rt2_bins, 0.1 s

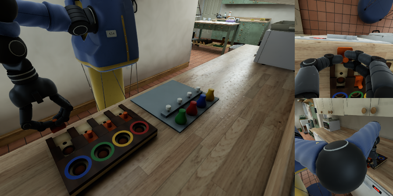R 602 -552 962, -1 9 -100, -5 99 9, 1, tips 0 -13 158, 15 10 159, -15 9 160. Camera 1089 -552 1310, -63 55 -54, 65 76 1

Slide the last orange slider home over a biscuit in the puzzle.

0 128 128 125 128 128 128 255 128 128 128 128 128 128 128 128 128
